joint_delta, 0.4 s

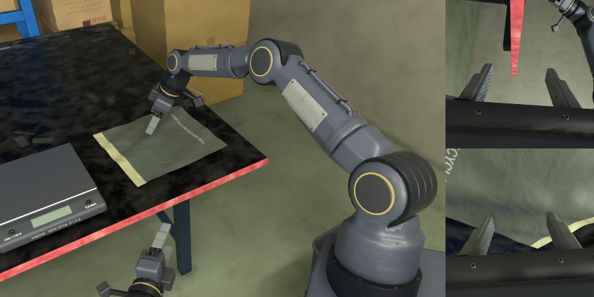R joints 41 61 5 37 -2 51 -47, 631 -595 849, 44 3 -90, -7 100 -1, 70. L joints 22 112 56 70 12 32 -40, 478 -218 801, 0 -100 0, 0 0 100, 70. Torso joints 519. Camera 259 333 1524, 14 -78 -62, -98 -19 3

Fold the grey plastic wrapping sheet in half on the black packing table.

R503509501503501489496500
